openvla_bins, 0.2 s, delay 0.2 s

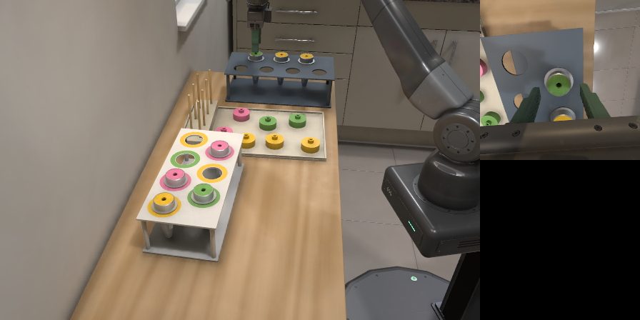R 51 -364 1473, 1 80 60, 13 -59 79, 58. Base. Camera 737, -1 -80 -60

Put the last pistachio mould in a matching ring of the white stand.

128 130 130 128 128 128 135 128 128 128
